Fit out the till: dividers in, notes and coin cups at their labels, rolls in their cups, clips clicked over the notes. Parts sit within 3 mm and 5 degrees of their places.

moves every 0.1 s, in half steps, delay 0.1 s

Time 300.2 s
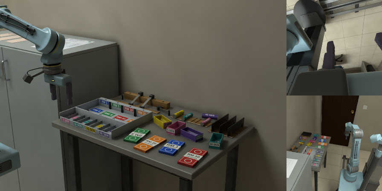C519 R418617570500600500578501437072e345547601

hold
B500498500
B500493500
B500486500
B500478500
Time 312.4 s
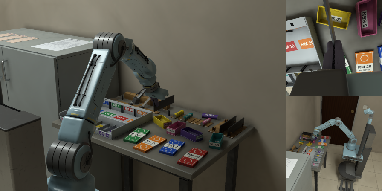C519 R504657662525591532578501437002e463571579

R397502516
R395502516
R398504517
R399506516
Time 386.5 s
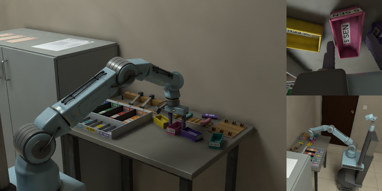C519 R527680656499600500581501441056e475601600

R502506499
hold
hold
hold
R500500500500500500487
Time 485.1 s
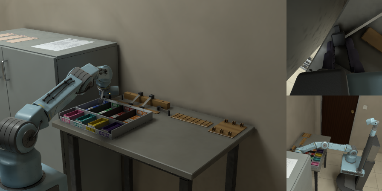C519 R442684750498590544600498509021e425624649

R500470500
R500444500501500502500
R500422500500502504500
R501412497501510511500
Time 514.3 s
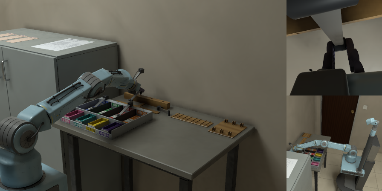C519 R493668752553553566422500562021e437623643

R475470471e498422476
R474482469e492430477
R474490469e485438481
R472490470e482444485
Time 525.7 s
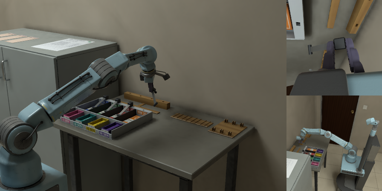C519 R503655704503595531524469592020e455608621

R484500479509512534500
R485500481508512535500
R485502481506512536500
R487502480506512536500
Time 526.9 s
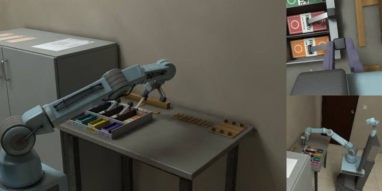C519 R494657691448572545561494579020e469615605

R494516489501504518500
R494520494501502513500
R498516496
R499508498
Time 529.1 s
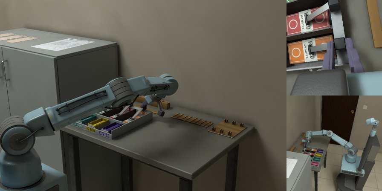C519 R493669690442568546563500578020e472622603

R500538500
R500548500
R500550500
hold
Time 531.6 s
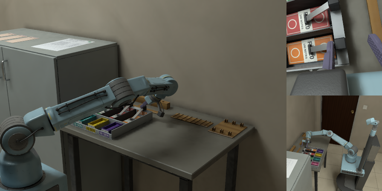C519 R493670690443568546563500578060e472622603

R507464492500500500500
R504448491
R498440488495500498500
R491436480489504497500
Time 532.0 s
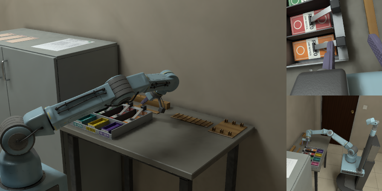C519 R494659687443569545563501578060e471616602

R485440469486506496500e490436469
R481450458481508494500e488432461
R478464451477510492500
R472470445474512489500
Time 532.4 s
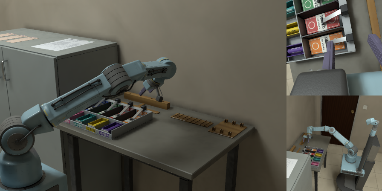C519 R489648679449577538568509573060e468601594

R471478438471514489500
R470488437471514489500
R468494438471514489500
R469496435472514486500
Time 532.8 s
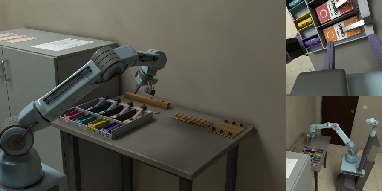C519 R484645667458587527575516564060e459584586

R469498435472516486500
R470502437473516485500
R470504437473516485500
R469502435473516483500
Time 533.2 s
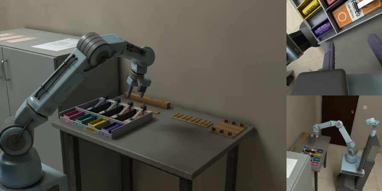C519 R476645651472595511585520548060e448570581

R470504437474516482500
R469504439477516483500
R475506445481514486500
R480506456483512486500
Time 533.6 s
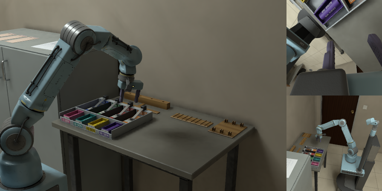C519 R470646639483599498592516536060e436561579

R484508467487510489500
R487510475491506491500
R493510483494504497500
R496508493496502497500
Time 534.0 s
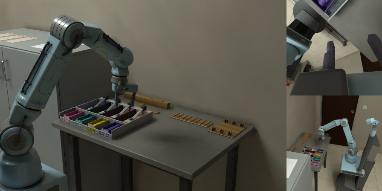C519 R467648633490599490595512528060e431558579

R499504498
hold
hold
R500500500
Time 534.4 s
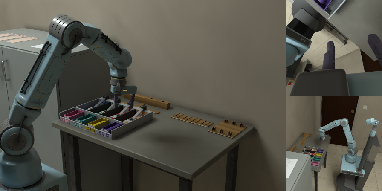C519 R466649632491599489595512528060e431558579

hold
hold
hold
hold
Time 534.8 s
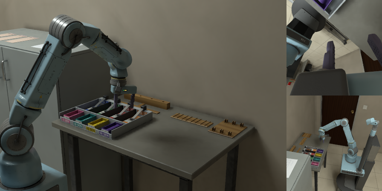C519 R466649632491599489595512528060e431558579

hold
hold
hold
hold
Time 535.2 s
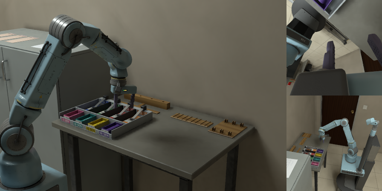C519 R466649632491599489595512528060e431558579

done
